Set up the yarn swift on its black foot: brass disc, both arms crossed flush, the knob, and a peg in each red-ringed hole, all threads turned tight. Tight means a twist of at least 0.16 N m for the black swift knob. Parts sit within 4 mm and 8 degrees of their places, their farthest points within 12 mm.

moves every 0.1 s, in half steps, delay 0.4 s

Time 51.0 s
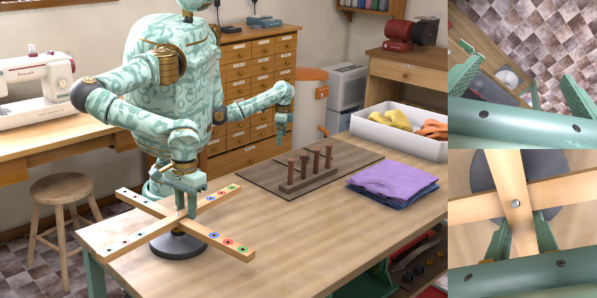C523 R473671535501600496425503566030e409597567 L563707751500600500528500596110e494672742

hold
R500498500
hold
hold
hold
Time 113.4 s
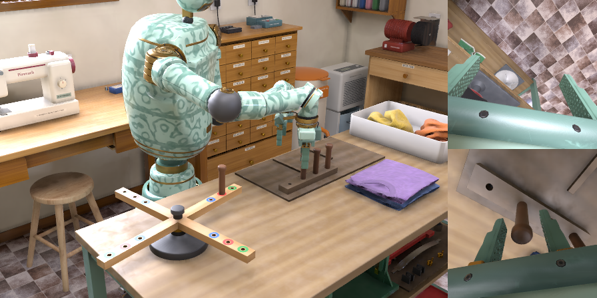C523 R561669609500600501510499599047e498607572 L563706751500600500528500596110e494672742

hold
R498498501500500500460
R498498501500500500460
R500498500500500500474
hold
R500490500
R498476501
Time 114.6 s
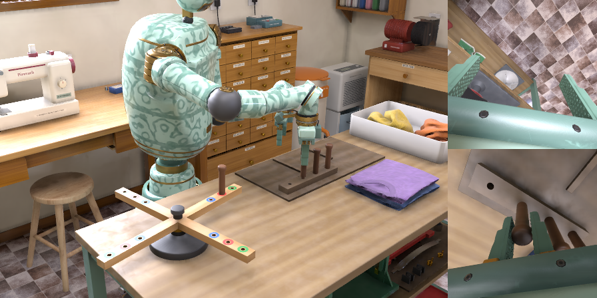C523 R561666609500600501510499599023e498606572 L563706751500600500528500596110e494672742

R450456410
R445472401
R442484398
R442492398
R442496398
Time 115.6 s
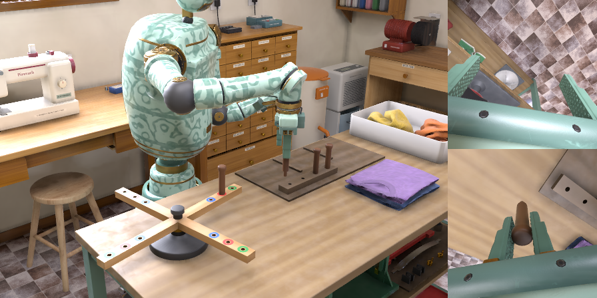C523 R540645570500600501511499599023e470595558 L563706751500600500528500596110e494672742

R444498397
R442500398
R442500398
R442500398
R445502399
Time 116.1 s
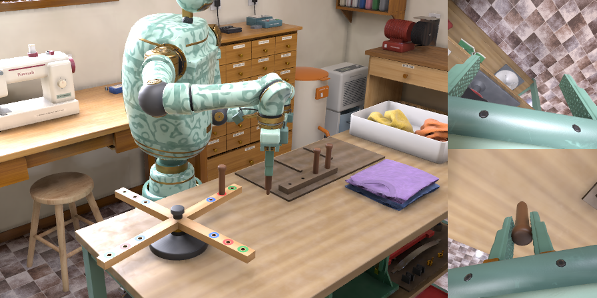C523 R525645544500600501511499599023e455596555 L563706751500600500528500596110e494672742

R445504401
R448506403
R456508419
R469512442
R483510468
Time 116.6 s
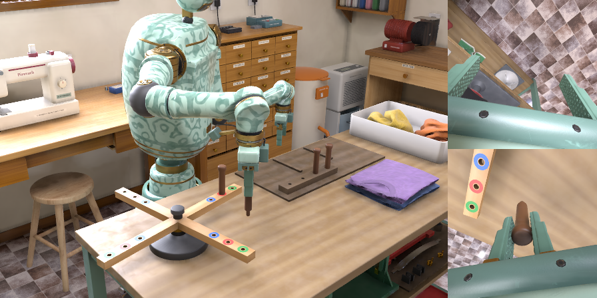C523 R511645517500600501511499599023e449596555 L563706751500600500528500596110e494672742

R494504487499500502500
R499500498
hold
hold
R499500502
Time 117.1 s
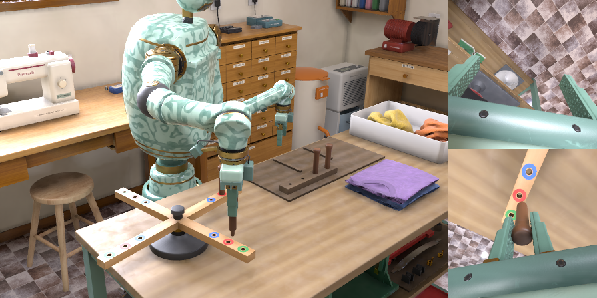C523 R502648501500600501511499599023e454597555 L563706751500600500528500596110e494672742

R496502501499500498500
R492504500
R490504501
R492506502501500498500
R494506502
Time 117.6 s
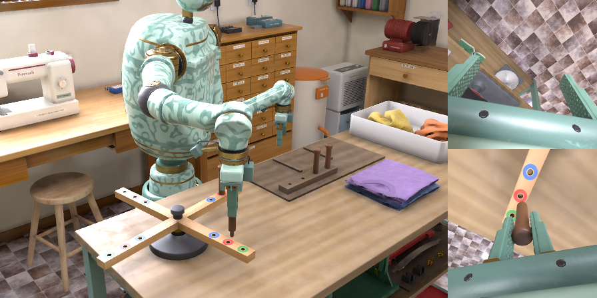C523 R502648501499600500511500599023e454597555 L563706751500600500528500596110e494672742

R494508500
R494508500
R496508501
R498510501
R500510500501500502500
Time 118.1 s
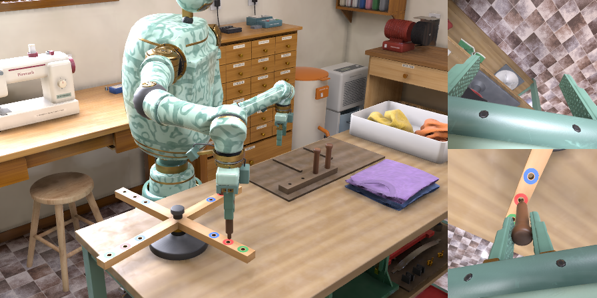C523 R500650501501600501511499599023e451597555 L563706751500600500528500596110e494672742

R502510499503500503500
R502510499
R502510499503500503500
R502510499
R502510499
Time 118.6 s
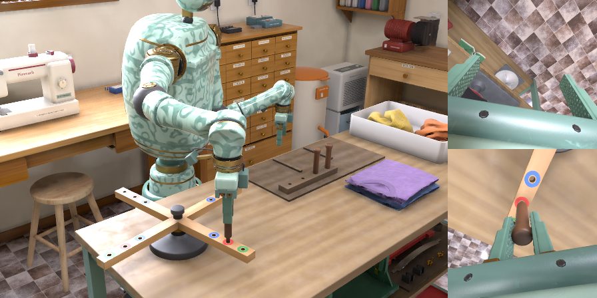C523 R499652501500600501511499599023e451598555 L563706751500600500528500596110e494672742

R500512500
R500512500
R500514500
R500514500
R500512500
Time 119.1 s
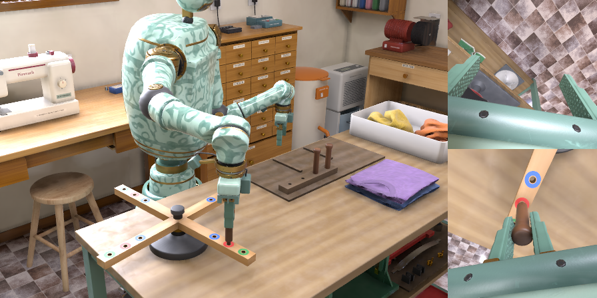C523 R500655501498600503511497599023e455599555 L563706751500600500528500596110e494672742

R500510500
R500508500
R500506500
hold
hold
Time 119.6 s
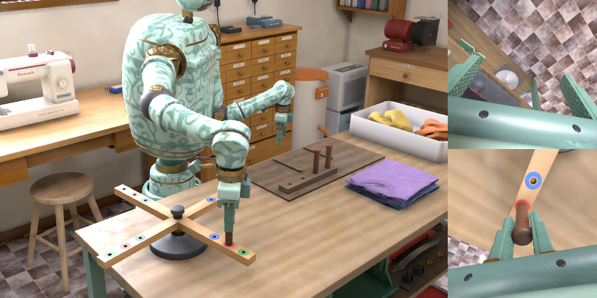C523 R500658501498600503511497599023e455600555 L563706752500600500528500596110e494672742

R505500511
R511496524
R522492542
R529490558
R533492574499500498500
R532498583
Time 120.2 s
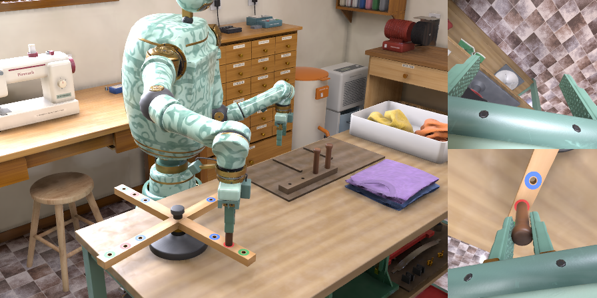C523 R500658501498600503511498599023e455600555 L563707751500600500528500596110e494672742

R525500589
R518500593
R506498594499500498500
R495498595
R485500594
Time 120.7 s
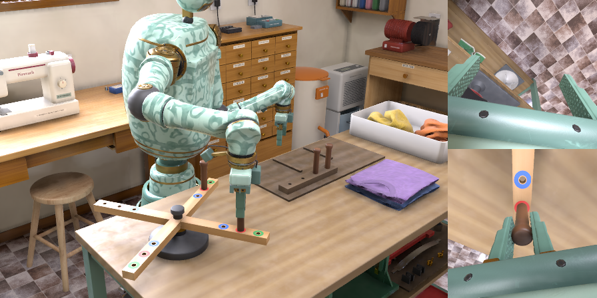C523 R508657516499600501511499599023e447598555 L563706751500600500528500596110e494672742

R475500590501500498500
R464500587
R457500583499500498500
R453500569e451492512
R456500556e454496513
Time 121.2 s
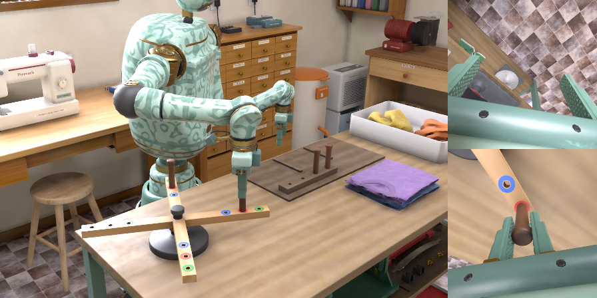C523 R509656540500600501511499599023e438596556 L563706751500600500528500596110e494672742

R465498539502502499500
R476498525
R487500512
R497500503
R505500496
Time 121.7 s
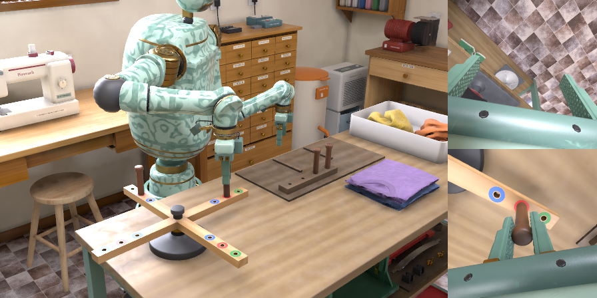C523 R498657559502600500511500599023e425593559 L563707751500600500528500596110e494673741

R509500493
hold
hold
hold
R500498500499500498524
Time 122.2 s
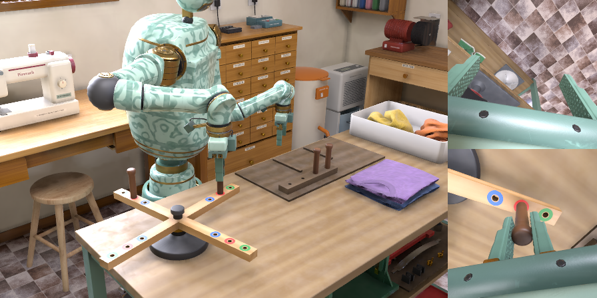C523 R495657562501600500512500599023e422593560 L563706751500600500528500596110e494672742

hold
hold
hold
R498496501
R498484501
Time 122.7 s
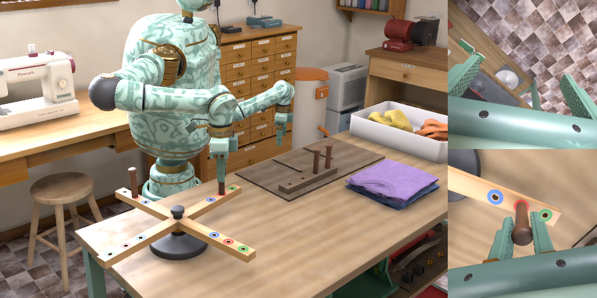C523 R496657562502600500512500599037e423593560 L563706751500600500528500596110e494672742

R501470502
R501452502
R505442505
R523448516
R545464533
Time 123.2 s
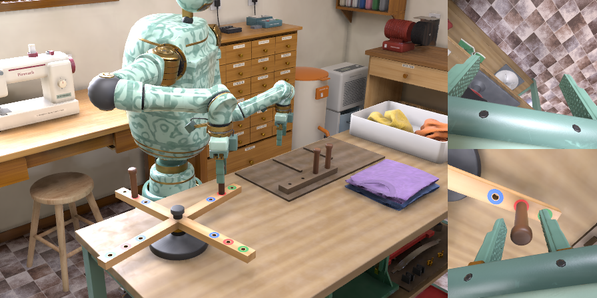C523 R496655562502600500512500599047e422593560 L563706751500600500528500596110e494672742

R565476548
R581484558
R589488564
R589492566e614512491
R587496567500500500500
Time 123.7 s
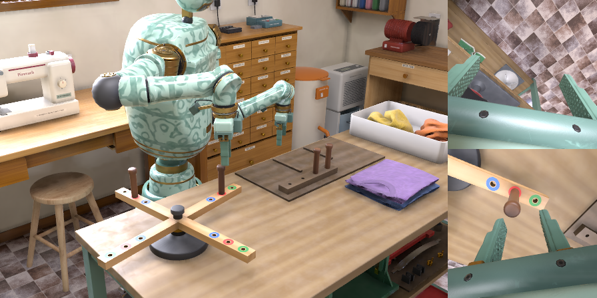C523 R501643565502600500512500599047e427593559 L563706751500600500528500596110e494672742

R587496565
R587498565
R589498564
R589500564
R589500564500498500500
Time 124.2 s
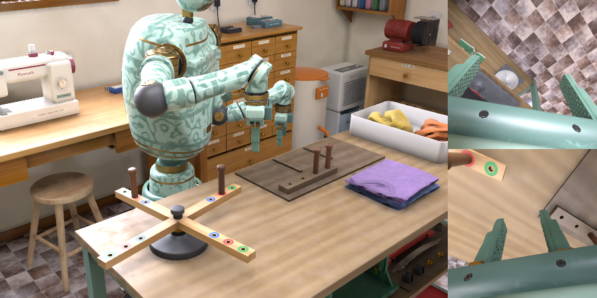C523 R523641581501600500512500599047e455596555 L563706751500600500528500596110e494672742

R589502566
R587508565
R586514563
R584522562
R576538556
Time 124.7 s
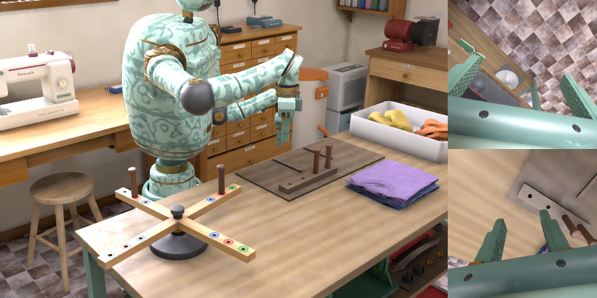C523 R546640598500600500511500599047e483597562 L563706751500600500528500596110e494672742

R563552547
R541552528
R518542512
R504524501
hold
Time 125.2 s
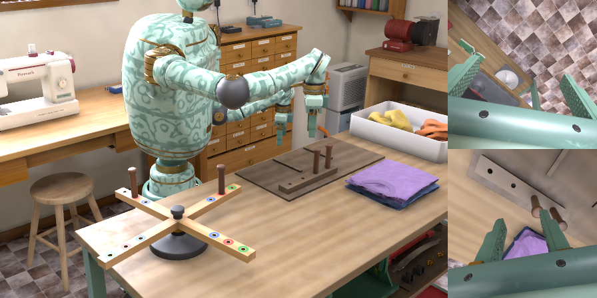C523 R568645614500600500511500599047e505599578 L563706751500600500528500596110e494672742

hold
hold
R498508499
R496522499501500502500
R496538499e497530503
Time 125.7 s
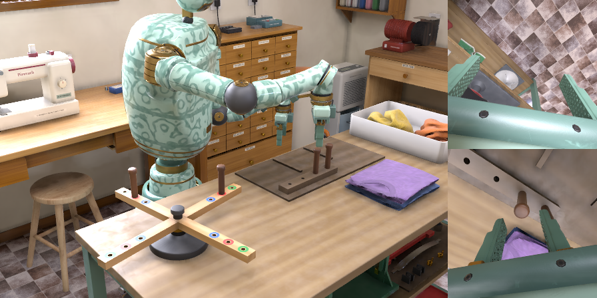C523 R573654618501600500511500599047e510604583 L563706751500600500528500596110e494672742

R498550501
R500548500
R500540500
R498528501
R499522502
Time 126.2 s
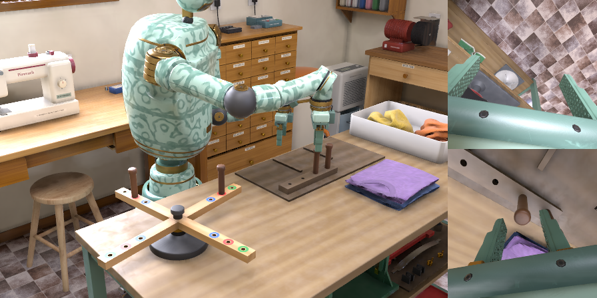C523 R573660618500600500511500599047e509607583 L563706751500600500528500596110e494672742

hold
R498504501
hold
hold
R500498500500500500460
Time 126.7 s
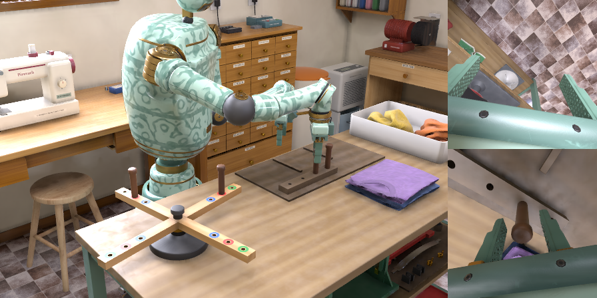C523 R573669618500600500511500599047e509613584 L563706751500600500528500596110e494672742

R500498500500500500460
R500498500500500500460
hold
R498496501
R498484501
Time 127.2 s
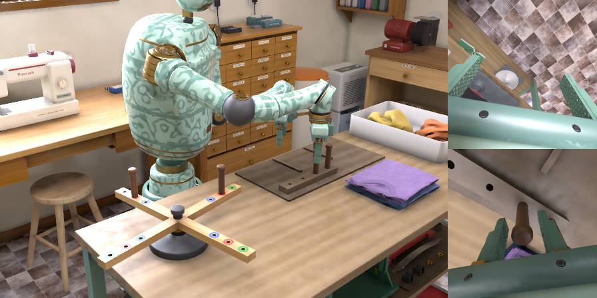C523 R573669618500600500511500599026e508614584 L563706751500600500528500596110e494672742

R498466501
R496440495
R492422486
R477420461
R461428436
R448446417
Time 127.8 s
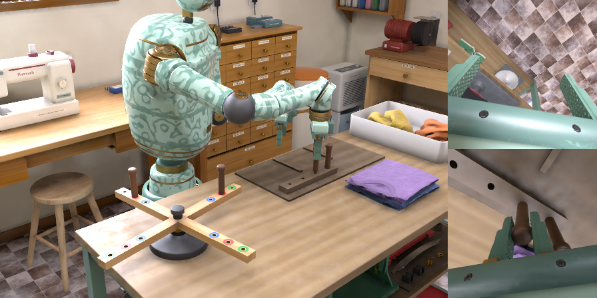C523 R573666618500600500511500599023e509612584 L563706751500600500528500596110e494673742

R440462405
R438480399
R438488397
R438496397
R436498399
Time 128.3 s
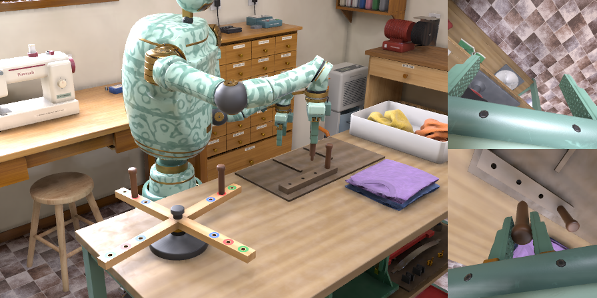C523 R566648606501600500511500599023e501601574 L563706751500600500528500596110e494672742

R436500399
R436500398
R438500397
R438500399
R438498399
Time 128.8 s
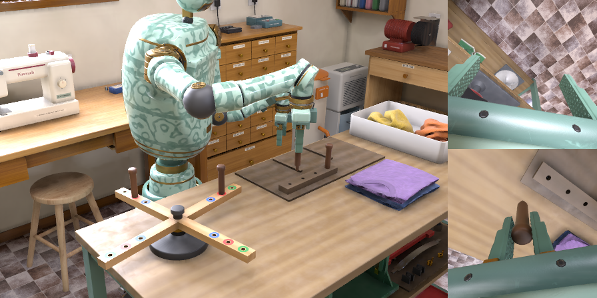C523 R550645580500600500511500599023e480600561 L563706751500600500528500596110e494672742

R438498399
R438500399
R438500399
R438500399
R438500399
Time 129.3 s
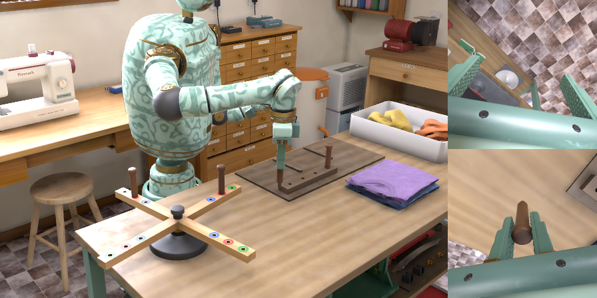C523 R534645554500600500511500599023e462599556 L563706751500600500528500596110e494672742

R436500399500502500500
R439502401
R441504402
R445508409
R457512429
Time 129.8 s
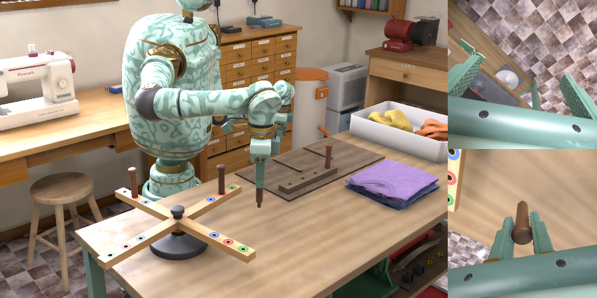C523 R518645527500600501511499599023e451598555 L563706751500600500528500596110e494672742

R472512454
R488508479
hold
hold
hold
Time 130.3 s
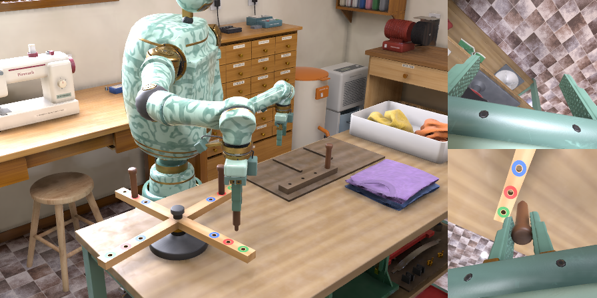C523 R504647503501600501511499599023e453599555 L563706751500600500528500596110e494672742

hold
R496500501
R492502502
R490504503
R490504501
R492504500498500501500
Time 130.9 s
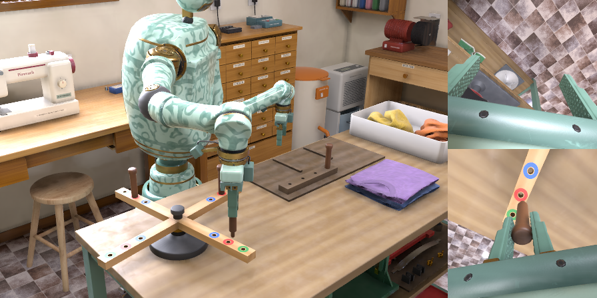C523 R502648501500600500511500599023e455599555 L563706751500600500528500596110e494672742

R494506502
R496508501
R496508501
R498508501
R498508501
